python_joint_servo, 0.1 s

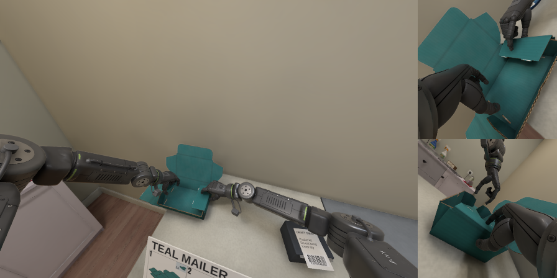R joints 45 40 -73 88 118 -17 -66, 538 -39 862, 24 47 -85, 39 75 53, 23, tips 13 15 104, 13 65 105, 5 37 58, -8 34 52, -18 33 47. L joints 106 28 -145 92 89 -6 21, 568 119 897, 2 -1 -100, -69 72 -2, 32, tips 13 -9 104, 13 -70 105, 5 -36 62, -8 -34 56, -18 -33 50. Torso joints 759. Base. Camera 143 -10 1449, 83 -8 -56, -10 -100 0
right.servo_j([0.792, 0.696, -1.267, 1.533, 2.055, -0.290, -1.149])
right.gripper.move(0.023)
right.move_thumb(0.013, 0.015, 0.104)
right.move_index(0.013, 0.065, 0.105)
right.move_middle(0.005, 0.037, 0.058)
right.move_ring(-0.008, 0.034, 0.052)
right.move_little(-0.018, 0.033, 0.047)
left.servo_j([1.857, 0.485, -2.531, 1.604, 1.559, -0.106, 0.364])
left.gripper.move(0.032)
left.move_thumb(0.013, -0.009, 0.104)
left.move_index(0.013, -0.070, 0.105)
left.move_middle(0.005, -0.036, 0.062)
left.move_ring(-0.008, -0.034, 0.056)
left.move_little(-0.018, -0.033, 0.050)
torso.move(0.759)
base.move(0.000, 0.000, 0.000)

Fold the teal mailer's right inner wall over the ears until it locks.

right.servo_j([0.788, 0.692, -1.265, 1.528, 2.055, -0.290, -1.153])
right.gripper.move(0.008)
right.move_thumb(0.012, 0.019, 0.104)
right.move_index(0.013, 0.061, 0.105)
right.move_middle(0.005, 0.037, 0.057)
right.move_ring(-0.009, 0.035, 0.050)
right.move_little(-0.017, 0.034, 0.046)
left.servo_j([1.763, 0.609, -2.350, 1.654, 1.076, -0.281, 0.808])
left.move_index(0.013, -0.071, 0.105)
left.move_middle(0.005, -0.037, 0.062)
left.move_ring(-0.008, -0.034, 0.055)
torso.move(0.760)
